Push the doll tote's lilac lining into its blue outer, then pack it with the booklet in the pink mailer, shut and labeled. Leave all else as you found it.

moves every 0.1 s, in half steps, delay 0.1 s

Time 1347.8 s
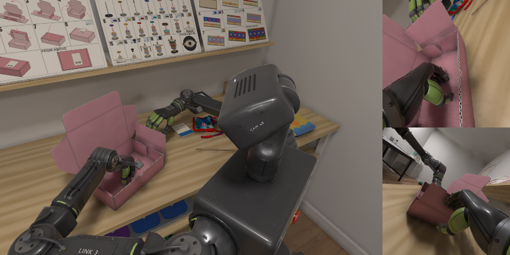C535 R465655456461580454448440439050t515514624i521579625m504579625r487579622l473582609e560637463 L444677413500600500485500401034t515478624i521430625m504429625r487429621l473427609e424627315

R463508456506494495500e468500496
R467516457508494494500e474504493 Lt500496500i500498500
R471524459509496492500e475504495 Li500499500
R478532464512496493500i500502501e481504495
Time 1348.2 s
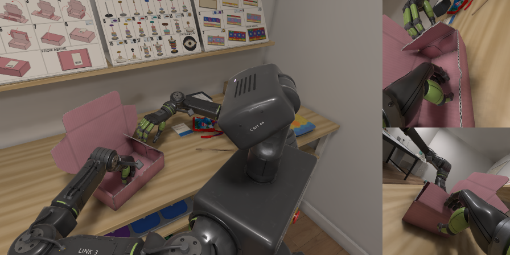C535 R459658448466583456449445434049t515514624i521577625m504579625r487579622l473582609e555637463 L444677413500600500485500401033t515478625i521429626m504429625r487429621l473427609e424627315

R486536470515496490500e485498497
R493540480520496486500m500500501 Lt501496500i499500500
R500536487523496484500m500500501
R501532492523498484500i500499500 Lt501496500
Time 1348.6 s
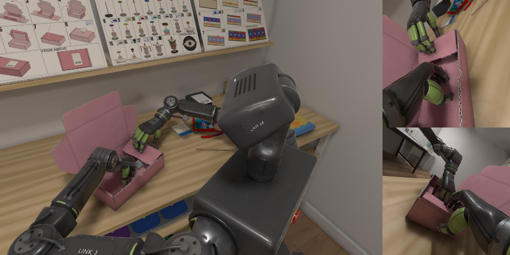C535 R457667443477592468446460425051t515514624i521580626m504580625r487579622l473582609e550636462 L444677412500600500485500401033t515477625i521429626m504429625r487429621l473427609e424627315

R499522496517498486500 Lt501496500i500501500
R499514498512500490500
Lt501496500
R500502500i500499499
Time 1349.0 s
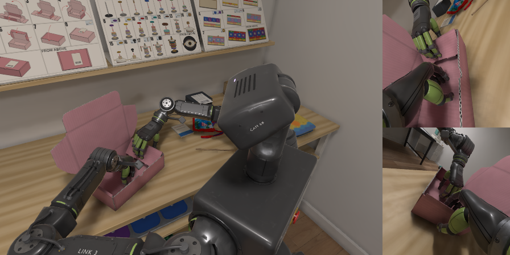C535 R457670442484596477444471422051t515514624i521580626m504580625r487579622l473582609e549635462 L444677412500600500485500401033t515477625i521429626m504429625r487429621l473427609e424627315

Rm500498500
Lt501495499
Ri500499500
R500500500502500499500t500505500i500500501m500499500r500495500l500494500
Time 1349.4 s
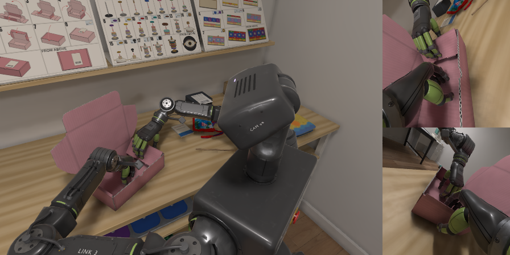C535 R457671442484596477444471422050t515514624i521579625m504579625r487579622l473582609e549635462 L444677412500600500485500401033t515477624i521430626m504429625r487429621l473427609e424627315

R501500502505500496500m501500500
R503500503510500494500t500505500i500501500m500501500r500494500l500494500 Li501501499
R504502505517500489500t500504500m500501500r500501500l500494500
R506504508521500485500t499504500m499500500l500494500
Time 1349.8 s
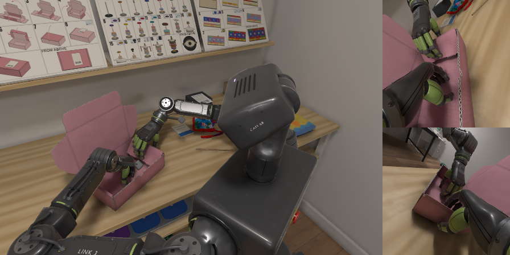C535 R458671443487598482443478421046t516519624i521580625m504580625r487577622l473575609e548633462 L444677412500600500485500401032t515477624i521430625m504429625r487429621l473427609e424627314

R506506508521500485500t499504500l500495500 Lt500495500i500499500
R505508506520500486500t500504500l500495500 Li499499501
R502508506514500488500t500504500l500500501
R502510506509500492500t500504500m501500500l500501500
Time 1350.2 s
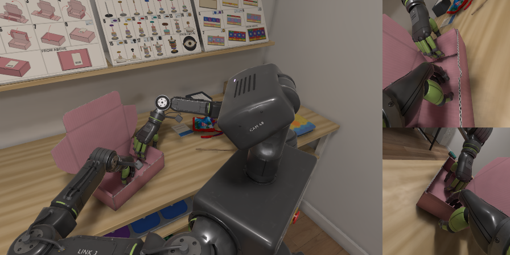C535 R459672445497600497442496418042t515524625i521581625m503580625r487578622l472571609e546629463 L444677412500600500485500401032t515477624i521430625m504429625r487429621l473427609e424627315

R502514506t500504500
R501512504t500504500
R501510504t500504500
Rt500504500
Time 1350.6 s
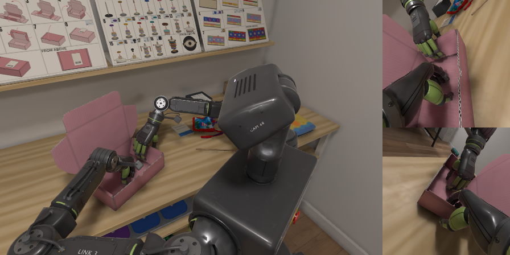C535 R459673445499600500443499418037t515529625i521581625m504581625r487579622l473573609e544629462 L444677412500600500485500401032t515477624i521430625m504429625r487429621l473427609e424627314

Rt500503500
Rt500503500
Rt500503500
R503506503t500503500 Lt501496500i501499500
Rt500503500
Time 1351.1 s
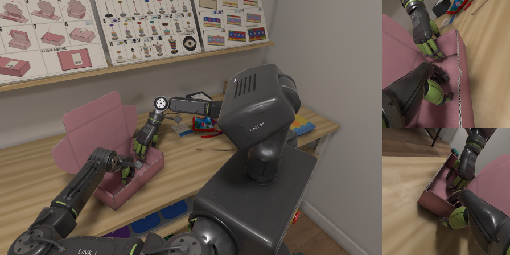C535 R459673445499600500443499418033t515533625i521581625m504581625r487579622l473573609e544629462 L444677412500600500485500401032t515476624i521430625m504429625r487429621l473427609e424627314

Rt500503500
Rt500503500
Rt500503500
Rt499503500
Rt499504500 Li499500500
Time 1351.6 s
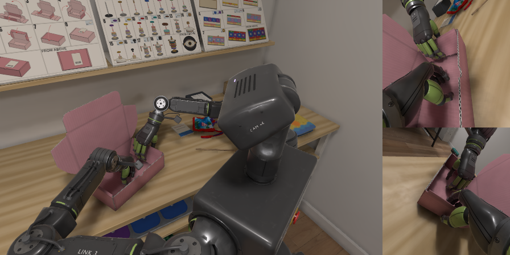C535 R459673445499600500443499418028t516538625i521581625m504581625r487579622l473573609e544629462 L444677412500600500485500401032t515476624i522429625m504429625r487429621l473427609e424627315

Rt500502499i500498500l500504500
R503504503t502516493i500490499m500495499r501497499
R503502503t504530484i500481497m500490498r501495499l500502500
Rt506537477i499476495m500486497r501493499
Rr500493499
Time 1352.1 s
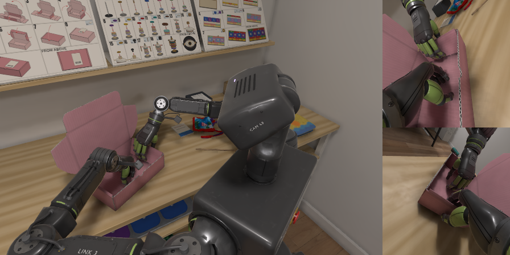C535 R460674446500600500442500418018t515544622i521577625m504578625r488578621l473577609e545629463 L443677412500600500485500401032t515477625i521430625m504429625r487429621l473427609e424627315

R499494496t505532481i499479495m500489497r500492499l500497500
Rt505528483i500481495m500490497r500493499
Ri500482495r500493499l500497500
Rr500493499
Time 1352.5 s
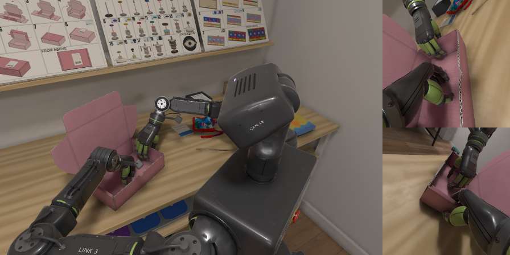C535 R460675447501600500442501419007t515550620i521571625m504573624r488573621l473574609e545629463 L444677413500600500485500401034t515478625i521430625m504429625r487429621l473427609e424627315

Lt500493499
Rr501493499l500501500
Rr501494499 Li501500500
Rr500495499
Rr500496499l500499500
Lt501493499
Rt505527484 Lt501492499
Rl500501500
R495490491
L500522494i499501500
R498492494l500499500 L500524494
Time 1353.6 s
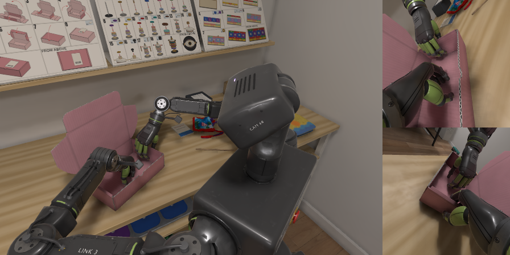C535 R460674447501600500442501418006t515549621i521570625m504571624r487572622l473574609e545629463 L444677413500600500485500401033t515478624i522429625m504429625r487429621l473427609e424627314

R497492497
R500492500t506528484i500482494m500492498r500492498l500497500 L500526494t501492499
R501492502
R503494503t505526485i499481494m500491497 Lt500492499
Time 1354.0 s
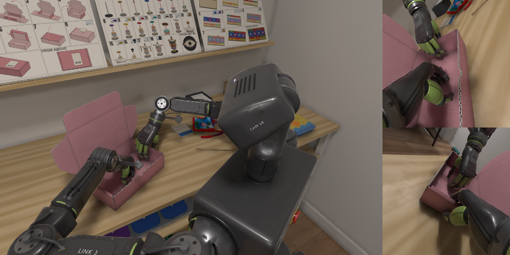C535 R460675447500600500442500418005t515551621i521570625m504571624r487572622l473573609e545629463 L444677412500600500485500401033t515477624i521430625m504429625r487429621l473427609e424627314

R503494503t505527484i499480493m500490496r501491497l500498500e505492503
R504494505i499479493m500489496
hold
L499526496i500502500
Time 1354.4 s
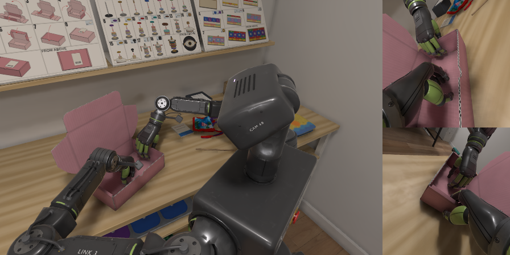C535 R461675448500600500443500418004t515552621i521570625m504571624r487571621l473572609e546628463 L444677412500600500485500401032t515476624i521429625m504429625r487429621l473427609e424627314

Lt501493500
Rt505525485l500498500 Li500503500
hold
Lt500494500
Lt500495500
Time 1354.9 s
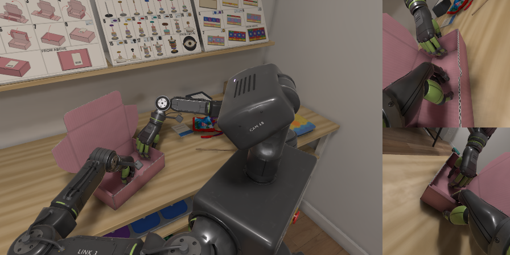C535 R461675448500600500443500418004t515552621i521570625m504571624r487571621l473571609e546628463 L443677412500600500485500401030t516475625i521431626m504429625r487429621l473427609e424627314

hold
Lt500496499i500499500
Rt504523487i500480494m501490497l500497500
Rt503516492i500484495m501492497r500493498l500498500
R498494501t503512495i500487496m501494498r500494498 L502526496t499497499i500498500
R497496497t502510496i499489497m500495499 Lt499497500
R497496497t501509496i499490497m500496499r500495499l500499500
R496498495i500492498m500497499r500496499 Lt499498500
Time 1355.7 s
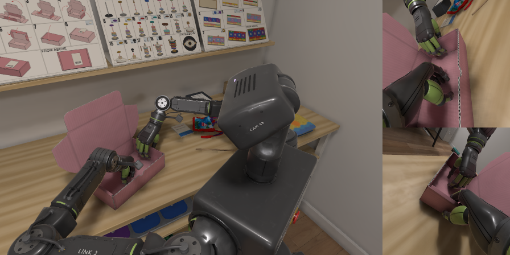C535 R461674448500600500443500418005t516549622i521569625m505570624r487570621l473571609e546628463 L443677413500600500485500401030t515475624i521431625m504429625r487429621l473427609e424627315

R496500495t501510496i500493498m500498499l501500500
Rt501510496i500494498m500499499r501497499l499500500
Ri500495499l499500500 Lt500498501i500498501
Rt501510496m500499500 Lt500498501
Rr500498500 Lt500499501i501497501
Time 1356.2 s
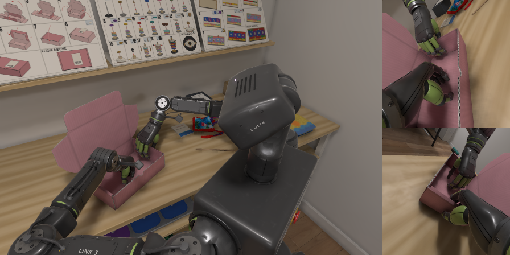C535 R461674447500600500442500418007t516548623i521569624m504570624r487570621l472570609e546628463 L444677413500600500485500401030t515475624i521431625m504429625r487429621l473427609e424627315

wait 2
Rr500497499 L500522494i500497500
L500514494t499500500
Ri499495499 L500504494
L499492496t500501500
L500484497t500502500
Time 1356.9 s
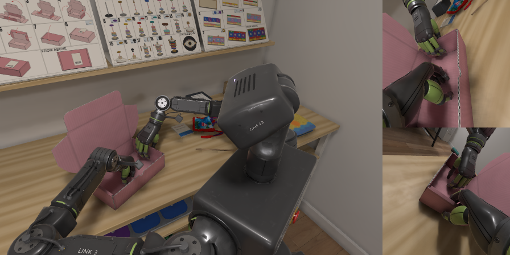C535 R460674448500600500442499418007t516548623i521569625m504570624r487570621l472570609e546628463 L444677412500600500485500401031t514475624i521428625m504429625r487429621l473427609e424627314

Rt501509497 L500482497i500501500
L502488496i500502500
L502494499t501501500
Ri500494498l500499500
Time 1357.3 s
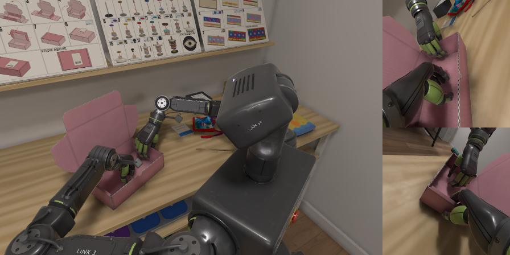C535 R460674447499600500442499418006t516548623i520569625m504570624r487570621l472570609e546628463 L444674412500600500485500401032t514476624i521429626m504429625r487429621l473427609e424626314

hold
hold
hold
L504484499503494500500t500495500i500506500m500504500r500505500l500505500
L510468502506488500500
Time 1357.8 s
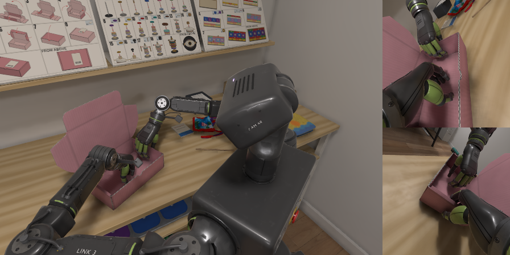C535 R460674447500600500442500418006t516548623i521569624m504570624r487570621l472570609e546628463 L444674412500600500486500401032t515477624i521430626m504429625r487429621l473427609e424626314

Ri500494499 L515448506507482499500i500506500m500504500r500505500l500505500
L521432509510476499500t500496500i500506500m500504500r500505500l500505500
L527428514511470501500t500496500i500506500m500504500r500505500e499470514
L530438517511468501500t500496500i500506500m500504500r500505500l500504500e501470523
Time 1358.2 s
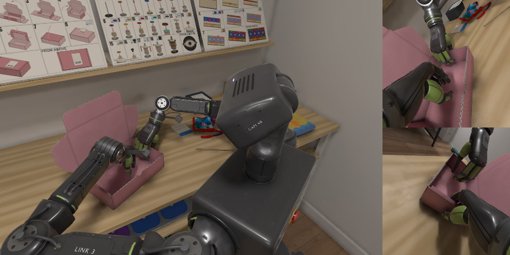C535 R460674447500600500442500418006t516548623i521569625m504570624r487570621l472570609e546628463 L447662414499600507502507400019t515471624i521438626m504435625r487437621l473434609e424623314

Rm500498499 L535456517511468501500t500496500i500506500m500504500r500505500l500504500
L540474519510468502500t500496500i500506500m500504500r500505500l500504500
L543484524510468502500t500496500i500507499m500505500r500505500l500504500
L543492524510466502500t500496500m500505500r500505500l500504500
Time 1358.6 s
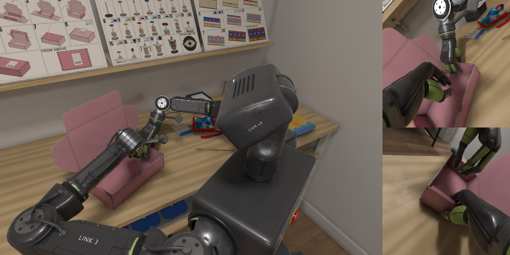C535 R460674447500600500442500418006t516549623i521569625m504570624r487570621l472570609e546628463 L455653419495599515525515404008t516466624i521446626m504440625r487443621l473439609e425618321

L544496528510466502500t499496500i500503500m500505500r500505500l500504500
L544496531508468504500t499495500m500505500l500504500
L542498538505472503500t500495500m500505500l500504500
Rt500508497 L538500542504476502500t500495500l500503500
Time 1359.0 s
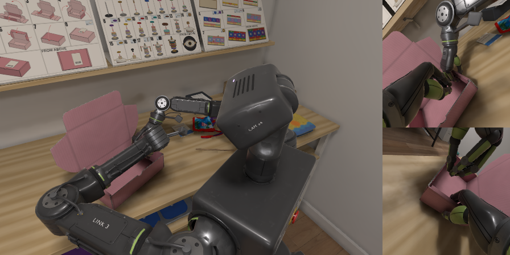C535 R460674447500600500442499418006t516549623i521569625m504570624r487570621l472570609e546628463 L464653426489598519548522415000t515461625i521449626m504447625r487448622l473444609e430619335

L528502534501480502500t501489496i499506497m500503499l500502500e536494558
L519502523500488500500t503478490i498512494m501505497
R500500497t501508497 L509498511500494500500t502484493i499510496m501503498
Lt502493498i500506498m500501500
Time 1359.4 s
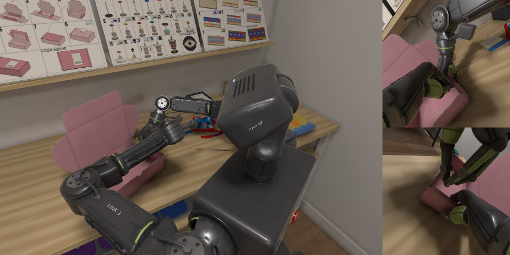C535 R460674447499600500442499418006t515549623i521569625m504570624r487570621l472570609e546628463 L469653433486597518558523422000t514456623i520448626m504450624r487449621l473447609e437619348

Lt501500500i501503499m499500500
Rm500499500
hold
L500502497m501500500
L500506497
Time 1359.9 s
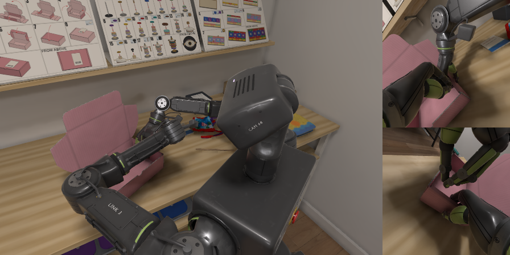C535 R460674447500600500442499418006t515549623i521569625m504570624r487570621l472570609e546628463 L469653434486597518558523422000t514458624i521448626m503449625r487449621l473447609e438619349

L503512497
L503516497
L503516497
L502514499
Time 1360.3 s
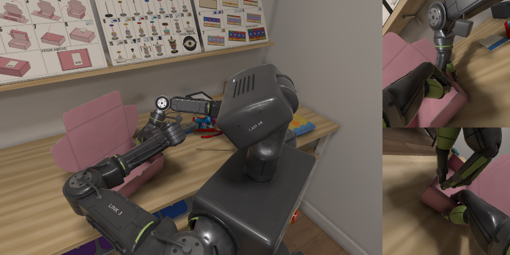C535 R460674447500600500442499418006t515549623i521569625m504570624r487570621l472570609e546628463 L470657433486597518558523422000t514458624i522448626m504449625r487449621l473447609e438621349

L502512499
L503510497
L502510496
hold
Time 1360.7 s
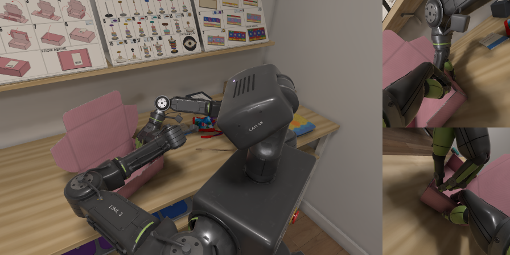C535 R460674447500600500442500418006t515549623i521569625m504570624r487570621l472570609e546628463 L470658434486597519558524422000t514458624i521448626m504449625r487449621l473447609e438622349

hold
hold
Rt502518491i500488497m500495499r500496499
R502502499t504531481i500481493m500491497r501494499l500498500
Rt505532480i500480493
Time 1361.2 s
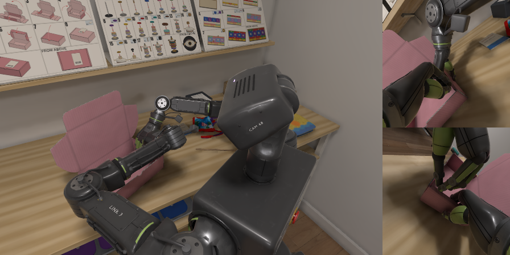C535 R460674447500600500442500418005t515549623i521569624m504570624r487569621l472570609e545628463 L470658434486597519558524422000t514458624i521448626m504449625r487449621l473447609e438622348

R503502500 L503512497
R504502502i499480493r500493498l501499500
Rt504531481
hold
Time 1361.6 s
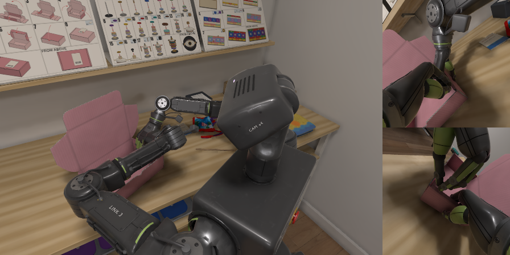C535 R461674448499600500442499418003t516551622i521568624m504569624r487569621l472569609e546628463 L470658434486597519558524422000t514458624i521448626m504449625r487449621l473447609e438622349

hold
R501502502
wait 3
L502516496
L502520496
L505524496
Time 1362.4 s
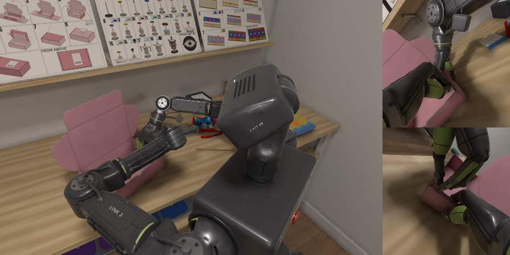C535 R461674448499600500443499418003t516551622i521568624m504569624r487569621l473569609e546629463 L470658434486597520558525422000t514458624i521448626m504449625r487449621l473447609e438622349

L505528496
L506530495
Rt504530482l499499500 L503532495
L503532495
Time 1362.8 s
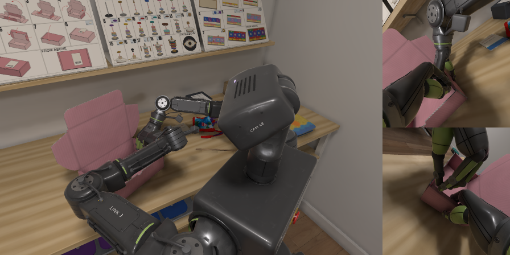C535 R461674448499600500442499418003t515551622i521568624m504569624r487569621l473569609e546629463 L470658434485597521558526423000t514458624i521447626m504449625r487449621l473447609e438623349

hold
hold
Rt504527485i499481494r501494499l500501500 Li500504499
Rt502520490i500485495m500495499r501495499
Rt501512495i500489497m500498500r501496499 Lt501497499i499505498
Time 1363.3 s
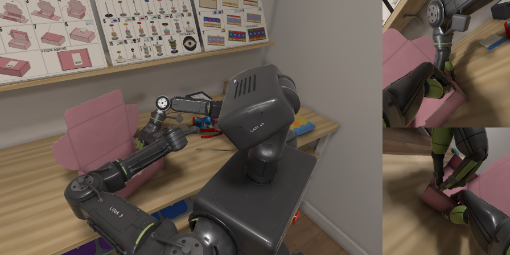C535 R461674448499600500442499418004t515550623i521568624m504569624r487569621l472570609e546629463 L470658433485597521558526423000t515457624i522447626m504449625r487449621l473447609e438623348

Rt501509496i500492498m500499500l501500500 Li499505498
Rt501507497i500494499r500497499
Rt501506498i500495499m501500500
Rt500505498i500496499r500498499
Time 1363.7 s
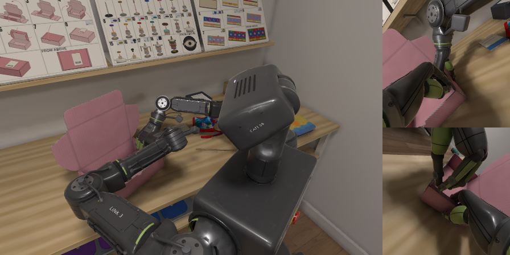C535 R461674448499600500442499418005t516549623i521569625m504570625r487569621l473570609e546629463 L470659433485597521558526423000t515457624i521447626m504449625r487449621l473447609e438623348

Rt500504499i500496499
Rt500503499i500496499
Ri500497499r501498500
Rm499500500
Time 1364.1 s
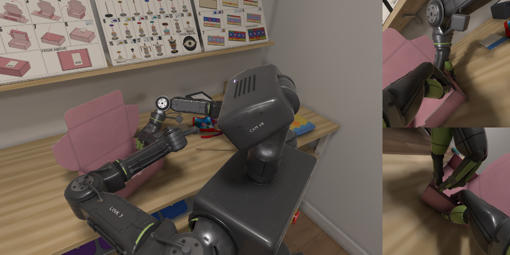C535 R461675448500600500442500418006t515549623i521570625m505571625r487570621l473570609e546629463 L470659433485597521558526423000t515457624i521447626m504449625r487449621l473447609e438623348

Rt500503499
hold
Rt500502499 L503530495
Ri500497500 L503532495
Rm501500500r500498499 L503534495
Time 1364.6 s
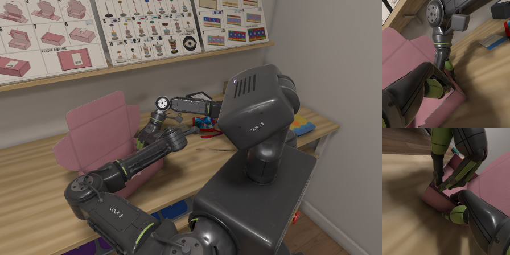C535 R461675448500600500442500418007t515549623i521570625m504571625r488570621l473570609e546629463 L470659433485597521558526423000t515457624i521447626m504449625r487449621l473447609e438623348

L506536495
L506538495
Rt501502499m499500500 L505538493
R500500500r500499500 L505538493
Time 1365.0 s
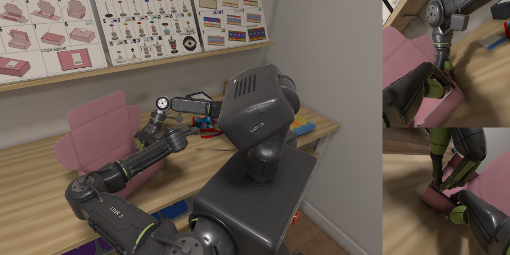C535 R461675448500600500442500418007t515549623i521570625m505571625r487570621l473570609e546629463 L471659433485596522558527423000t515457623i521446626m504449625r487449621l473447609e439624348

hold
Ri500498499
hold
hold
hold
